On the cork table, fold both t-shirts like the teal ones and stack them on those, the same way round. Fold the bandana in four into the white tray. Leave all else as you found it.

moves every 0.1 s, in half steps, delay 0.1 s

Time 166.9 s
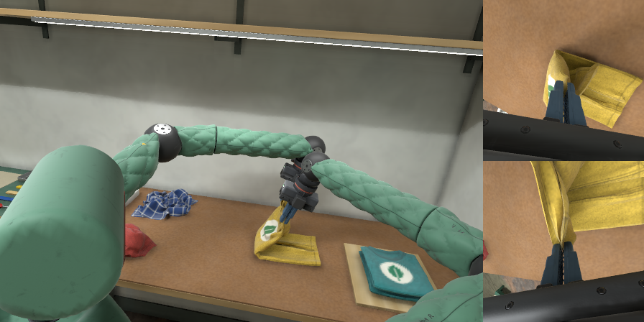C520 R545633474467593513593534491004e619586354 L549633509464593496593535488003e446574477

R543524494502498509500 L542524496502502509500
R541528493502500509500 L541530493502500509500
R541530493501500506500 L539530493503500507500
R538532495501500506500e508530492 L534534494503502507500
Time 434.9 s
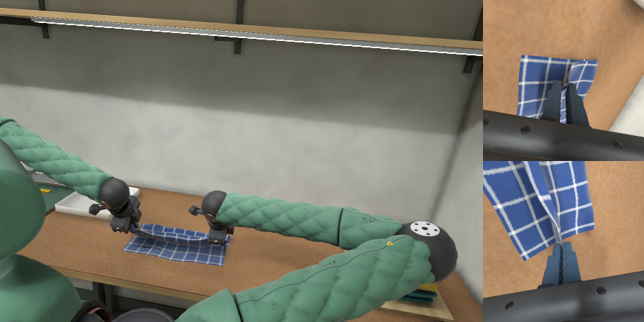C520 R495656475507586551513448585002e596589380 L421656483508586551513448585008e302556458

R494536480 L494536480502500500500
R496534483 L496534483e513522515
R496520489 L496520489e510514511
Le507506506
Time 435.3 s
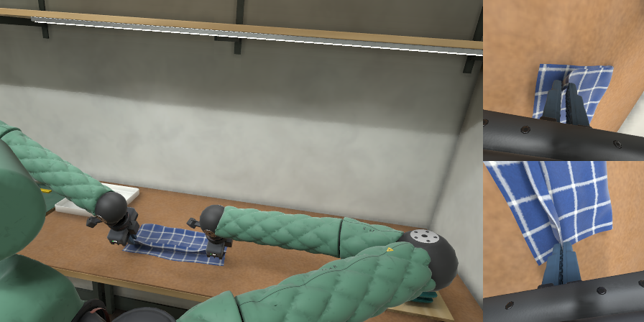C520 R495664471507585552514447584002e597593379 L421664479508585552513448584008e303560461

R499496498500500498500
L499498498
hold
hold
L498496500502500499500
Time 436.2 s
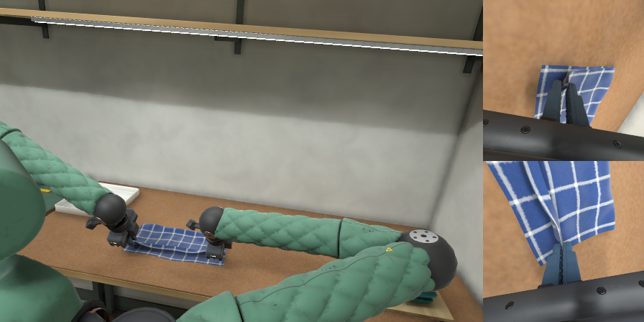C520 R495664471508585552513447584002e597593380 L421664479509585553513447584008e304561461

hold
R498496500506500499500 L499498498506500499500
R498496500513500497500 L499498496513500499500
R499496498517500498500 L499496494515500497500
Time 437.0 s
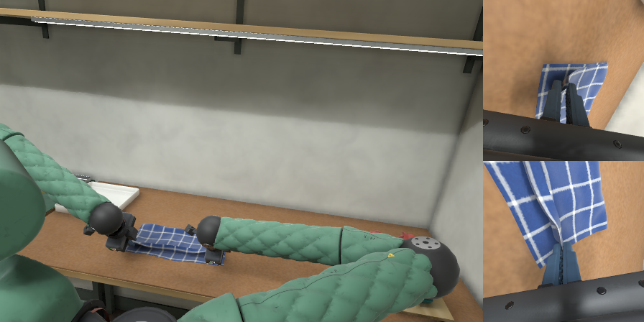C520 R495664471509576564512435575002e598596378 L421664478510576564511436576008e306562462

R497494497515500497500 L499496496515500497500
L499498496509500498500
R499496498504500499500
hold
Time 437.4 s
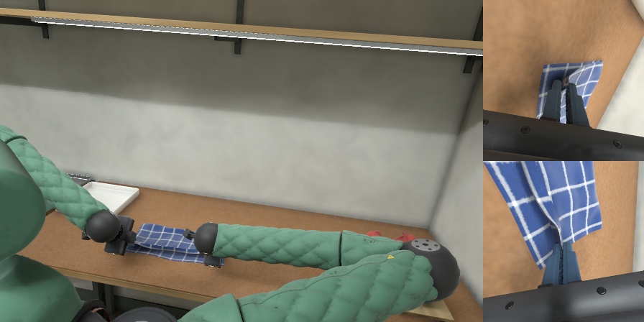C520 R494664471510571570511429570002e598598378 L421663478511571570511429570009e308562463

hold
hold
hold
R498496500
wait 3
R499496498500500500523 L499498498500500500516
hold
R499496498498500500500 L499498498498500500500
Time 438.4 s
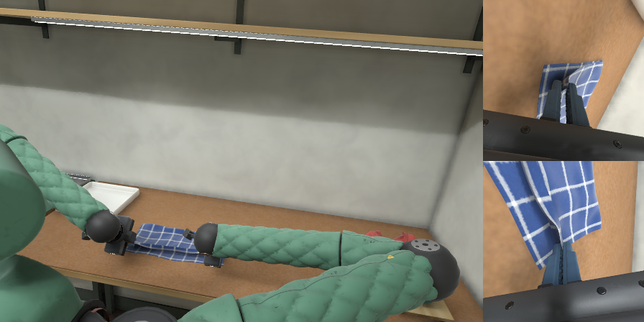C520 R495664471511571570511429570002e598598378 L421663478511571570511429570009e308562463

hold
R497496497498500501500 L499498498
R497496493 L497498493498500500500e506498501
R497496487494500501500 L497498487494500501500
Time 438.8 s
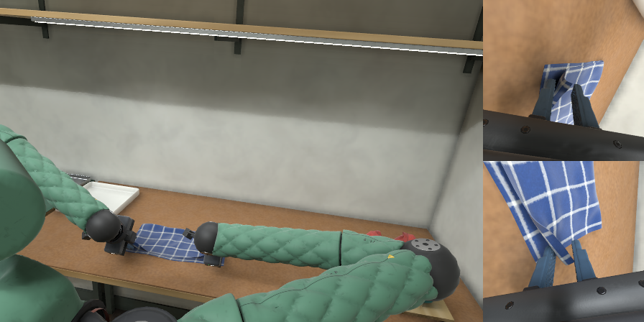C520 R494664471510572569511430571025e598597378 L421663478511571569511430571025e308562463

R497498479489500502500 L496498481489500502500
R495500476487500501500 L495498478487500501500
R496498474487500501500 L493498478487500501500
R494498474487500501500 L493498478487500501500
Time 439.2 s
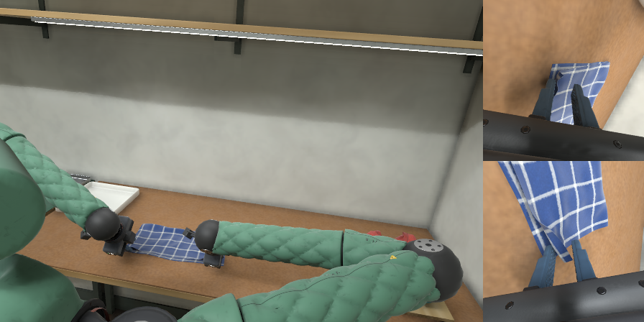C520 R494664468510576564512435575025e599597377 L421664474510576564512435575025e307561462

R494498474487500501500 L493498476487500503500
R494494472483500502500 L494494472483500502500
R493490468479500503500e498486500 L495492470479500503500
R492490463477500503500e498480500 L493490468477500503500
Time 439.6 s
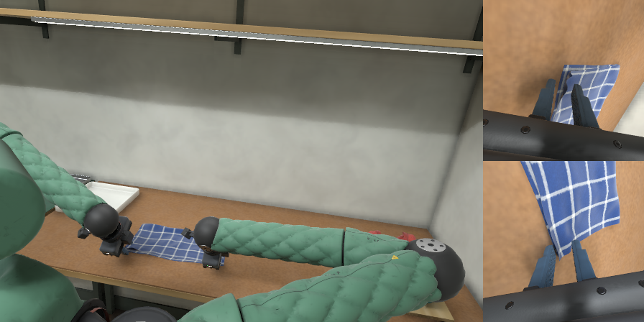C520 R493664462509582556512443581025e599596376 L420664469509582556513443581025e305560461

R494488464477500503500 L493488468476500505500
R496480474477500503500 L495480478477500503500
R497470487476500505500 L498470489477500503500e486488489
R496466493476500505500 L497464495479500503500
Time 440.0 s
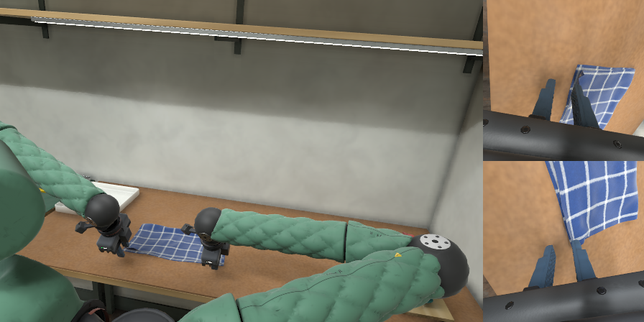C520 R493661456506590542514457589025e599592374 L419661464506591542514458590025e302558459

R497464493479500503500 L499464496479500503500
R497464493479500503500 L497466493477500503500
R497466493479500501500 L497468495479500503500
R497476495485500501500 L497478495487500501500
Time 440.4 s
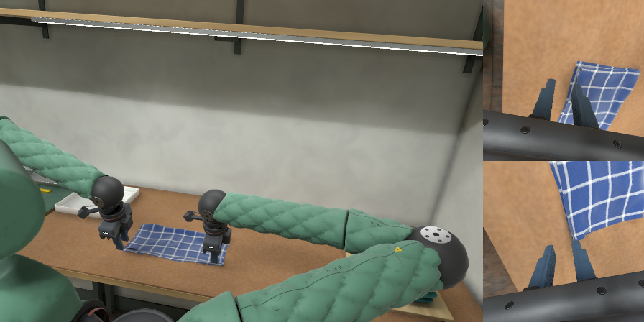C520 R492654454503596527515473595025e597588375 L419654463504596526515474595025e299555456

L499490498
hold
hold
R501496502500514502515 L515496516497512503515
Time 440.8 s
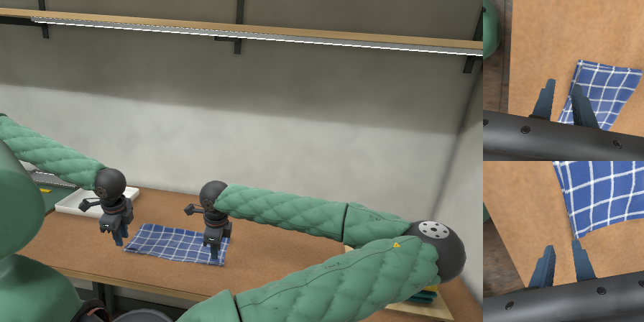C520 R492652454503598520515479597025e597586376 L419652462504598521515479597025e298555456

R503496505499528504500 L531492534493524504500e528514521
R504496507499534506500e496494509 L539492542491530504500e533518524
R503494507499534506500 L540492540491532502500e533522524
R503492505499532506500 L536490539493530503500
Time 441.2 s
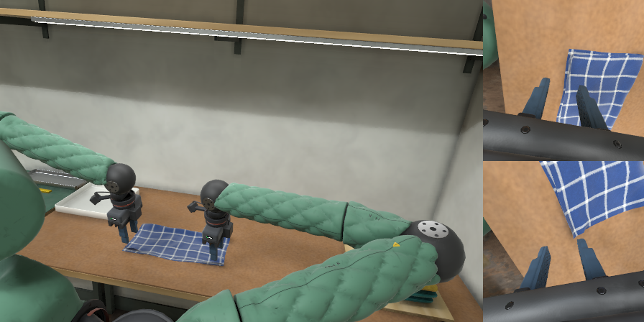C520 R493652455503598519531481593040e596586377 L424651468504599516529484594040e302557458

R503492505497532505500 L536490539493530503500
R503492505497534505500 L538490538493530504500
R503494507499534506500 L538492540493530504500
R504494507499532506500e496496507 L540492540491530504500e545526527
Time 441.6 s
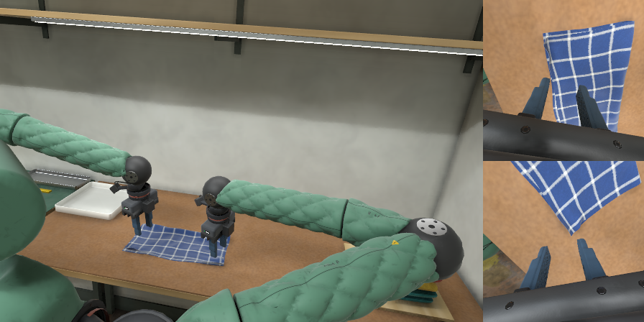C520 R494651457504599516553484583040e596585378 L433649477504600509550490586040e309561463

R503494505499532506500 L538490540491530502500e545524525
R503492505499534506500 L538490540493530503500
R503492505499534506500 L538490540493530503500
R503494507497534505500 L538490540493530504500
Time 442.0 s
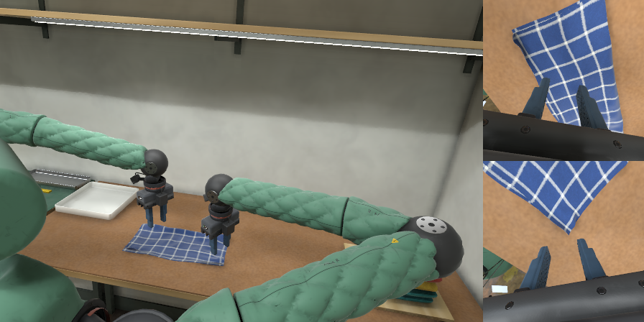C520 R495650458503599514573488568040e596584378 L441648486502600502568497573040e318565467

R503494507497532505500 L538492538493530503500
R501498506499528506500 L547498526496530501500e563524521
R497502505499528504500 L557504511498530500500e569524520
R495506505499528504500 L567508501498530500500e575526520
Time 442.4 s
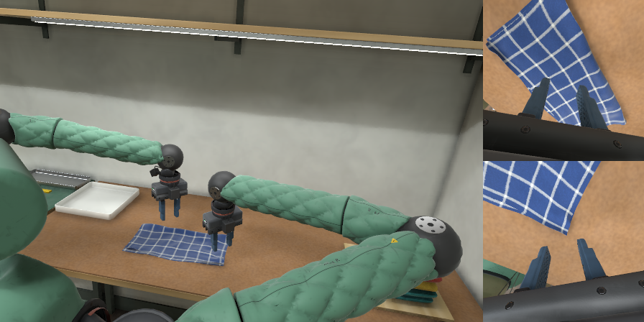C520 R496650460502599512587493549040e596585378 L450647494499600496582503557040e328569472

R494506507499526504500 L567510503498530500500e574530519
R496506507499526504500 L565510503499530498500e574532517
R496504507499526504500 L565510503499530498500e572532515
R494504507499528504500 L565508503499530498500e577532512
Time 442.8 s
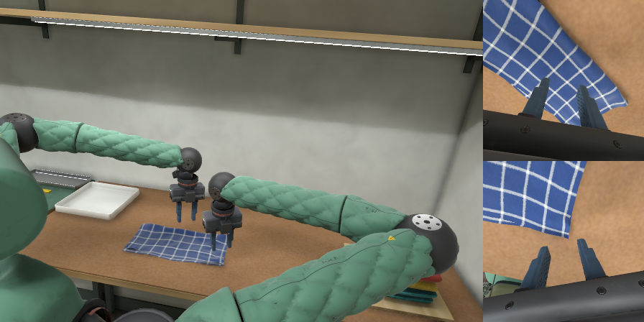C520 R496652462501599511595496531040e595584380 L465650495499600494593503537040e342573475

R494504507499526504500 L565508503498530500500e576534510
R494504507499526504500 L563508503499530498500e576538510
R496504507500526502500 L565508503499530498500e577534506
R496504507500526502500 L565508503499530498500e580532502
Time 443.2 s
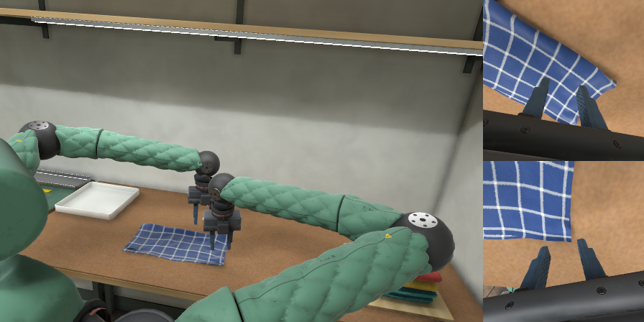C520 R495653464500600509599499512040e594584382 L479652496498600493599503515040e357578476

R494506507499526504500 L565510503498530500500e582532499
R495506505501528504500 L565508503500530498500
R495504505501526504500e496498509 L561508502500528498500
R497502503500516502500 L537504500500518500500
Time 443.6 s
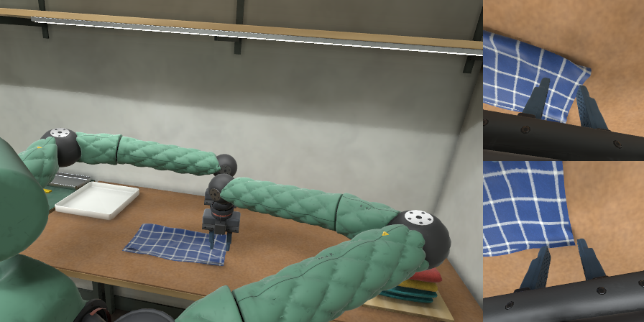C520 R494655465499600509600501492040e593584384 L493655497497600492600503493040e372583476

L512498501
L498496500500500498500
hold
R499500498 L499500498
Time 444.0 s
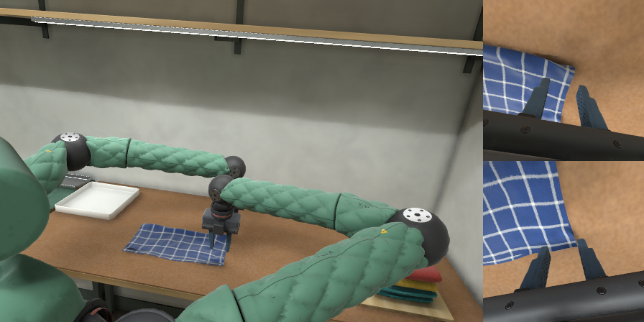C520 R494656466499600509599502485040e593583385 L498655497496600492599502485040e377585476

R502520499498500500500 L499522498502500499500
R504540499 L499542496
R502540500498500500500 L497540497502500499500
R500526500 L497526497e512522503
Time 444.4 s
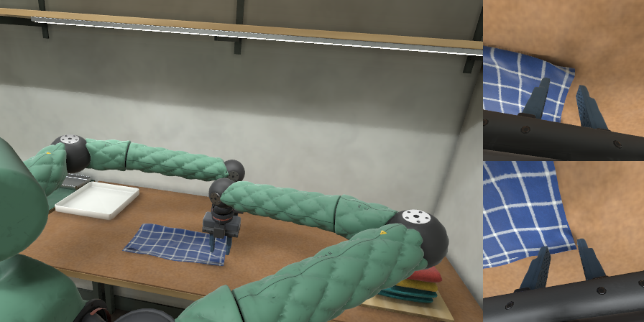C520 R495660466499600508599502485040e593585385 L499660497497600493599502485040e377588476

R499514498 L497514497e514516501
R497514495 L499514496e518516500
L499508498e514520501
Le512516501
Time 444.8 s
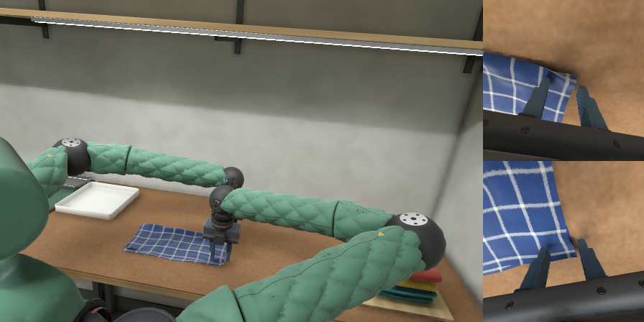C520 R495665466499600508599502485040e593587386 L498665496497600493599502485040e377589477

hold
hold
R499502498 L499500498
R498506500 L499506498
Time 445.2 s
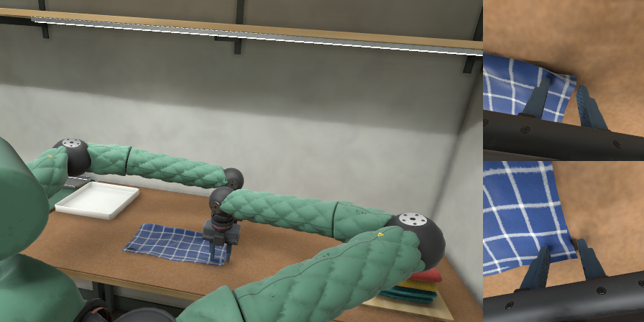C520 R495666466499600508599502485040e593587386 L498666497497600493599501485040e376590477

R498508500 L498508500
R498506500 L498508500
R499506498 L499506498
R499506498 L499506498
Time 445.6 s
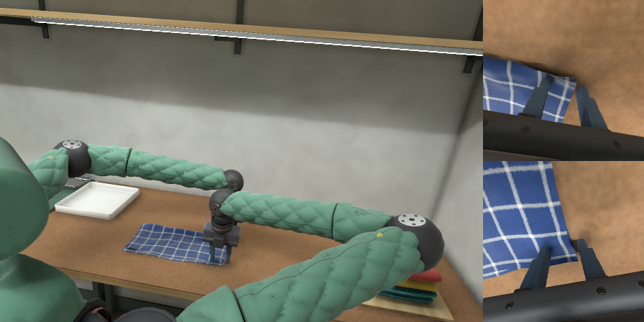C520 R495668466499600508599502485040e593588387 L498668497497600493599502485040e377591477

hold
hold
L499502498
hold
hold
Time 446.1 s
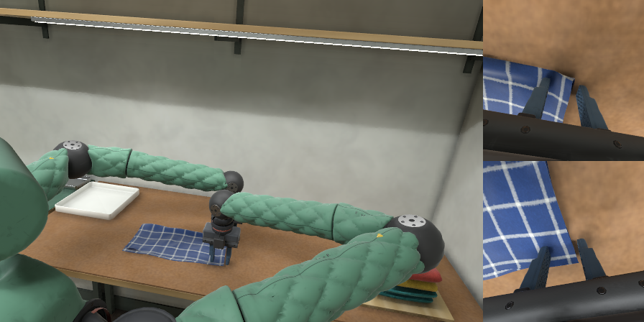C520 R495668466499600508599502485040e593589387 L498669497497600494599502485040e377592477

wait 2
R494502499498500500488 L492504498500500500488
R490502500 L488504499
R490502500
hold
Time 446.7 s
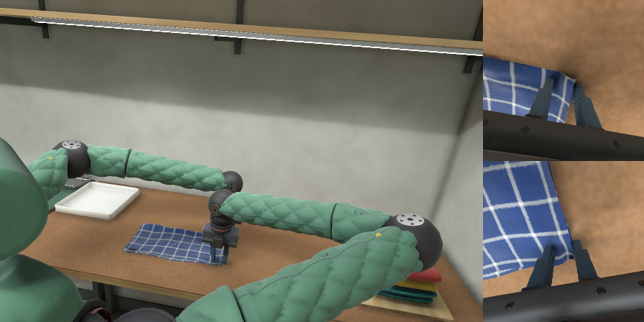C520 R494668466499600507599502485028e593588388 L497669497497600494599502485028e376592477

hold
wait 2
R492502498500500500490 L492504498498500500490
R488502499500500500490 L488504499498500500490
R488502499500500498490 L488504499500500500490
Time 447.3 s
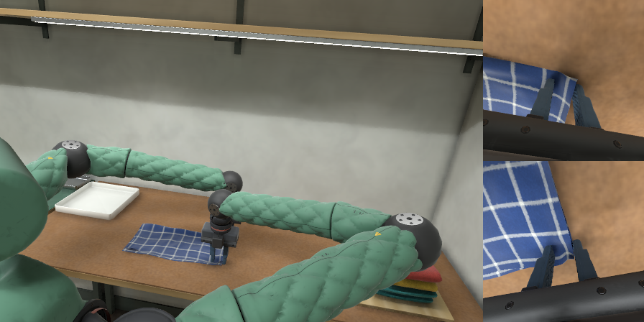C520 R494668466499600507599502485025e593588388 L497669497497600494599502485027e376592477

L492504500500500498490
hold
hold
hold
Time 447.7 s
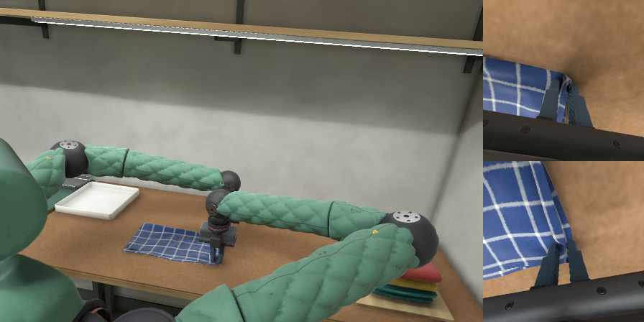C520 R493668466500600507599502485014e592588390 L496669497497600494599502485014e374592478

hold
R494502499500500500493 L494504499500500500493
R490502500500500500493 L490504500500500500493
R490502500500500500493
R494504499500500500495 L492504500
